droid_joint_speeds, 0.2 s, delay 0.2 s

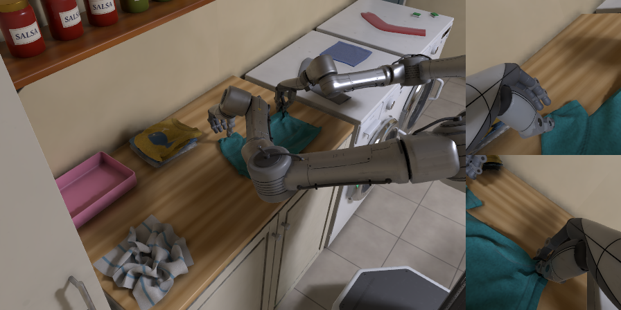R joints 47 35 -56 97 26 -67 63, 718 -92 41, 4 11 -99, 99 12 5, 0, tips 19 50 132, 27 60 137, 5 55 135, -11 51 132. L joints 58 42 -64 84 49 -51 47, 785 159 56, -1 -11 -99, -97 25 -2, 22, tips 15 -32 135, 25 -70 135, 7 -70 135, -11 -70 131. Torso joints 769. Base. Camera 54 969 915, 49 -56 -67, -76 -65 0

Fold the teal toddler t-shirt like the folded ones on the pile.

[0.00, 0.00, 0.00, 0.00, 0.00, 0.00, 0.00, 1.00, 0.000, 0.003, -0.005, 0.000, 0.000, 0.000, 0.000, 0.000, 0.000, 0.000, 0.000, 0.000, -0.04, -0.04, 0.01, -0.02, -0.10, -0.04, 0.16, 0.70, -0.003, 0.020, 0.000, 0.001, -0.020, 0.000, 0.000, -0.020, 0.000, 0.000, -0.019, 0.000, 0.000, 0.000, 0.000, 0.00]
